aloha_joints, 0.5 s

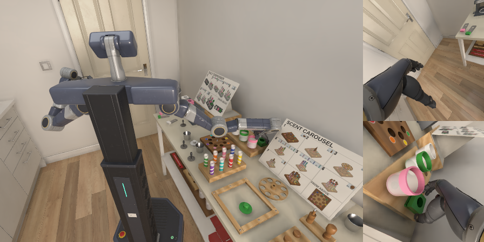R joints 85 63 6 25 38 -85 -126, 255 -779 77, 19 -37 -91, 89 46 0, 63, tips 15 7 124, 24 86 125, 7 86 125, -10 40 66, -21 39 59. L joints -95 -66 142 121 76 -111 16, 352 367 326, 0 0 -100, -100 0 0, 96, tips 15 12 123, 21 -106 124, 4 -106 125, -13 -107 122, -28 -104 102. Torso joints 601. Base. Camera -736 -350 803, 86 8 -51, 8 -100 -4
[-1.666, -1.159, 2.471, 2.118, 1.332, -1.929, 0.281, 1.00, 0.015, 0.012, 0.123, 0.021, -0.106, 0.124, 0.004, -0.106, 0.125, -0.013, -0.107, 0.122, -0.028, -0.104, 0.102, 1.477, 1.093, 0.100, 0.433, 0.672, -1.481, -2.195, 0.66, 0.015, 0.007, 0.124, 0.024, 0.086, 0.125, 0.007, 0.086, 0.125, -0.010, 0.040, 0.066, -0.021, 0.039, 0.059, 0.601, 0.000, 0.000, 0.000]

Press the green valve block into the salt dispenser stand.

[-1.666, -1.159, 2.471, 2.118, 1.332, -1.929, 0.281, 1.00, 0.015, 0.012, 0.123, 0.021, -0.106, 0.124, 0.004, -0.106, 0.125, -0.013, -0.107, 0.122, -0.028, -0.104, 0.102, 1.479, 1.089, 0.102, 0.392, 0.673, -1.446, -2.226, 0.66, 0.016, 0.007, 0.124, 0.023, 0.086, 0.125, 0.007, 0.086, 0.125, -0.010, 0.040, 0.066, -0.021, 0.039, 0.059, 0.601, 0.000, 0.000, 0.000]
